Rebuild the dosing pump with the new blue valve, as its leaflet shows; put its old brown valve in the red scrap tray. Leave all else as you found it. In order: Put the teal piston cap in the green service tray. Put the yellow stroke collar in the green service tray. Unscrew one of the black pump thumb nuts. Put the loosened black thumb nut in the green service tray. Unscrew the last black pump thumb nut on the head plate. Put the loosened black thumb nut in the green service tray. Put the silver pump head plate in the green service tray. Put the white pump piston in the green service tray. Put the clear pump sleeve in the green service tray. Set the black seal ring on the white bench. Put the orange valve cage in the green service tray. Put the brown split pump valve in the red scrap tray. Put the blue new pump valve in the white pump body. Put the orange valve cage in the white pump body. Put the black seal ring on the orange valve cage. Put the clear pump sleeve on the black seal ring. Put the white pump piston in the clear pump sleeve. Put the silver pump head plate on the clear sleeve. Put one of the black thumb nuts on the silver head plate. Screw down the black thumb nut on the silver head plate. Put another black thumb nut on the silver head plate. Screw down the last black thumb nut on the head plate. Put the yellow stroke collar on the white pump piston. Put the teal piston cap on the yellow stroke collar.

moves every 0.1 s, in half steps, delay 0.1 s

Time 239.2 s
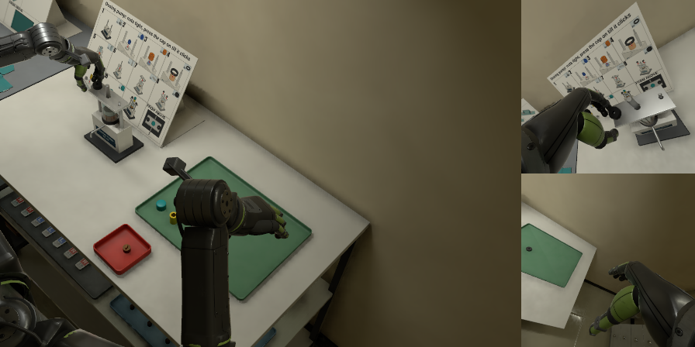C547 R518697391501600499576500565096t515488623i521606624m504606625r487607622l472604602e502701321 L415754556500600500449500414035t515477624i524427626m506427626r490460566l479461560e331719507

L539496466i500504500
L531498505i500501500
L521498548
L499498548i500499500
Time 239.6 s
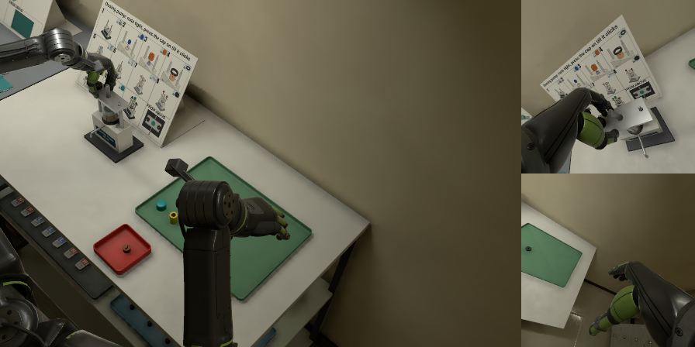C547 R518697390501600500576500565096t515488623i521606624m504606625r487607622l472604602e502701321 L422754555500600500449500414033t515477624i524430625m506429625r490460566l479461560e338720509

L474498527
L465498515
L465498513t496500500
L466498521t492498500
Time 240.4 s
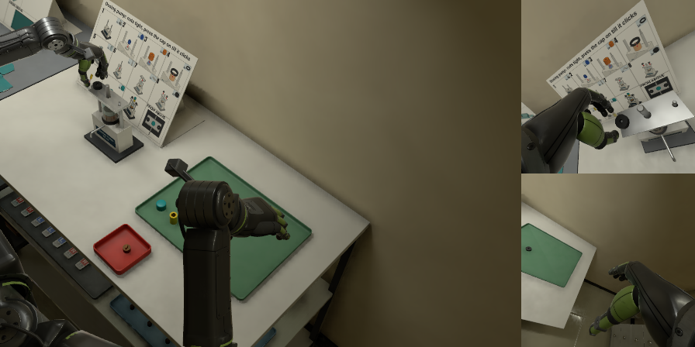C547 R518697391501600500576500565096t515488623i521606624m504606625r487607622l472604602e502701321 L410754562500600500449500414032t512476624i524429626m506429625r490460566l479461560e327719506

L523494470t503501500
L542498478
L551498471
L545498463i501507499
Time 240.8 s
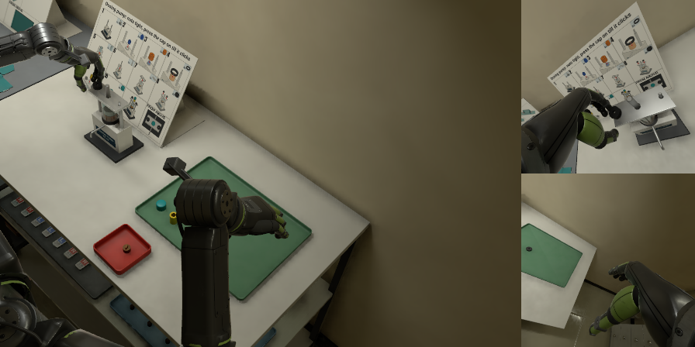C547 R518697391501600500576500565096t515488623i521606624m504606625r487607622l472604602e502701321 L413754556500600500449500414035t515477624i524424626m506429625r490460566l479461560e331720507

L539496468
L533496505i500501500m501506499
L523496546i500499500
L499500546m500501500
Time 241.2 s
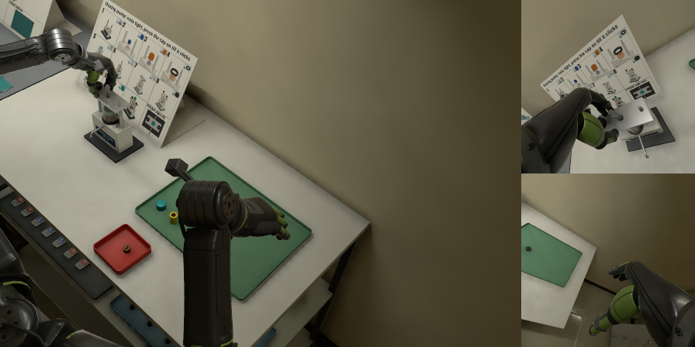C547 R518697390501600500576500565096t515488623i521606624m504606625r487607622l472604602e502701321 L422754555500600500448500414032t515477624i524430625m507430625r490460566l479461560e338721509

L475500529m500499500e486488497
L465498515e475490494
L465496515
L464498522t492498500
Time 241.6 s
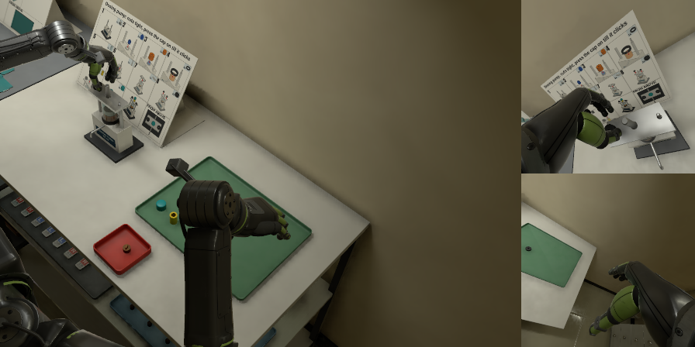C547 R518697390501600500576500565096t515488623i521606624m504606625r487607622l472604602e502701321 L418754560500600499448499414036t522480625i524429625m507429625r490460566l479461560e335720509

L462500524t490495499
L455500496t491491499
L458500462t497495499
L500496464t502500500
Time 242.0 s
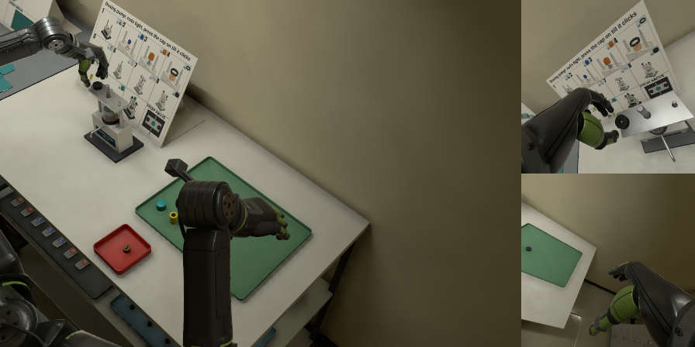C547 R518697391501600500576500565096t515488623i521606624m504606625r487607622l472604602e502701321 L410754562500600500449500414032t512476624i524429625m507429625r490460566l479461560e327719506

L547494483500494500500
L548498495500464500500
L522500496500430502500i500501500
L502498498500416502500
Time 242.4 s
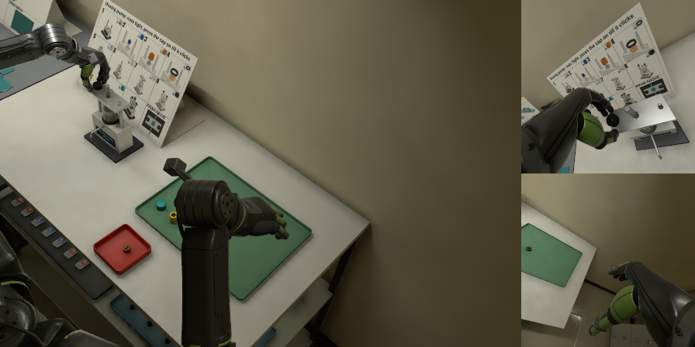C547 R518697391501600500576500565096t515488623i521606624m504606625r487607622l472604602e502701321 L416754558500600500474500404033t515477624i524429625m507429625r490460566l479461560e337721509

L496496498500412500500e568502513
L496498498500412500500
L500498498500418502500
L500498498500448502500
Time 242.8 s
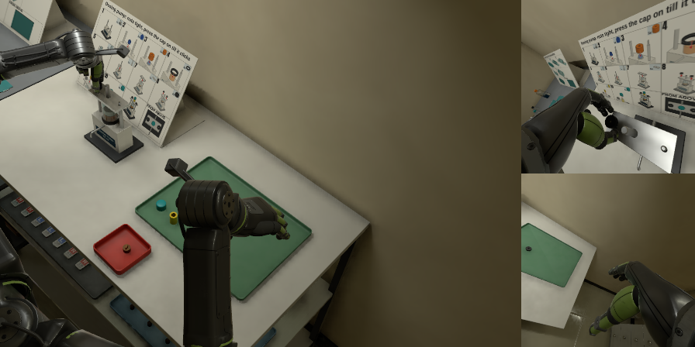C547 R518697391501600500576500565096t515488623i521606624m504606625r487607622l472604602e502701321 L416754558500600500537500407033t515477624i524429625m507429625r490460566l479461560e352722511

L500498498
hold
hold
hold
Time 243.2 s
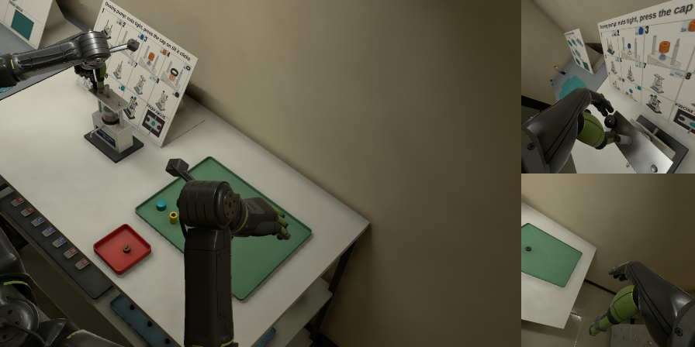C547 R518697391501600500576500565096t515488623i521606624m504606625r487607622l472604602e502701321 L416754558500600500544500410033t515477624i524429625m507429625r490460566l479461560e354722511

hold
L500498500
hold
hold
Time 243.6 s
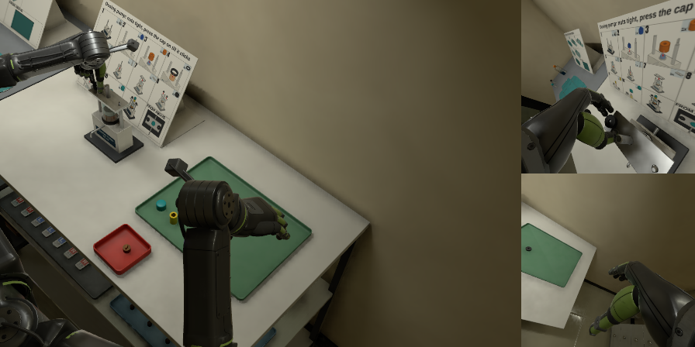C547 R518697391501600500576500565096t515488623i521606624m504606625r487607622l472604602e502701321 L416754558500600500544500410033t515477624i524429625m507429625r490460566l479461560e355722511

hold
Lt500495500i500505500m500505500
hold
Li500505500m500505500
Lt500496500i500505500m500505500
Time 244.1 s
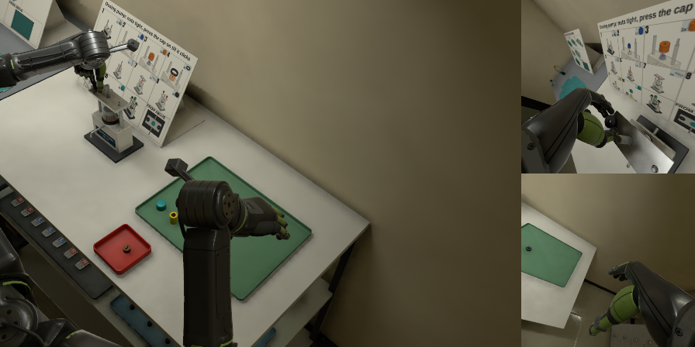C547 R518697391501600500576500565096t515488623i521606624m504606625r487607622l472604602e502701321 L416754558500600500544500410023t515473624i524435625m507434625r490460566l479461560e355722511

Lt500496500i500505500m500505500
Lt500501500i500505500m500501500
Lt500498499i499501499m500502499
Lt501491498i499503499m499504498r500500499l500500499
Lt501488497i499504498m499505498r500500497l501500497
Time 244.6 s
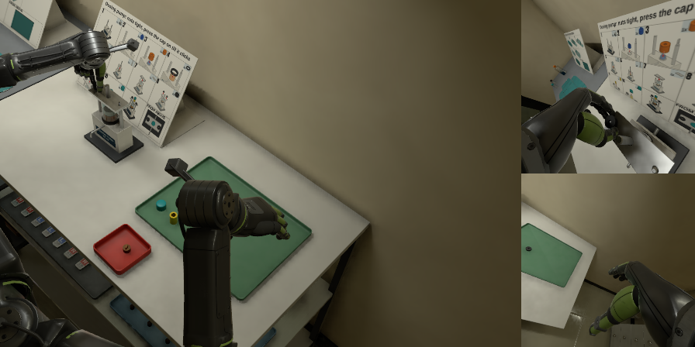C547 R518697391501600500576500565096t515488623i521606624m504606625r487607622l472604602e502701321 L416754558500600500544500410021t515472624i524437625m507436625r490460566l479461560e355722511

hold
L498498498500508500500m500505498r500500497l501499497
L498498498500522500500i499505499m500506498r500500497l501499497
L498498500500548500500
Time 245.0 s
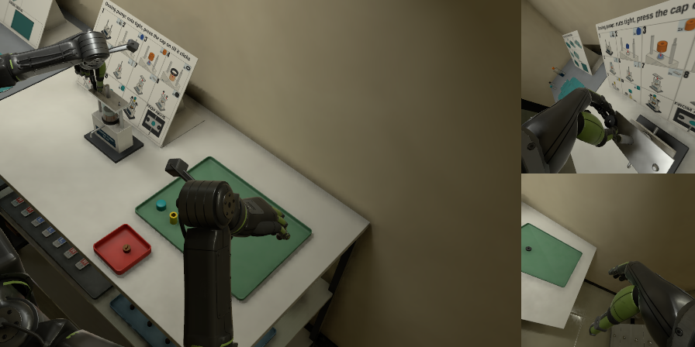C547 R518697391501600500576500565096t515488623i521606624m504606625r487607622l472604602e502701321 L416754558500600500537500407019t515471624i524437625m506436625r490460562l479460556e353722511

L498498500500580498500r500500497l500500498
L498498498500600498500e416488488
L498498498500608500500t500487497i499505498r500499497l500500498
L500496500500606498500t499486496i499506498m500506498l500499498
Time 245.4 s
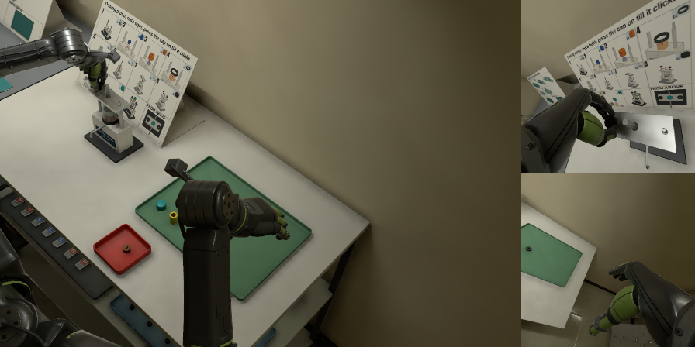C547 R518697390501600500576500565096t515488623i521606624m504606625r487607622l472604602e502701321 L416754558499600499469499405019t516471624i523438625m506437625r490460559l479460553e337720509

L500496500500598498500t499485496i499507498r500499498
L500496500502594498500r500499498l500499499
L500496500502592496500l500499499
L500496500500590496500t498485496r499499499
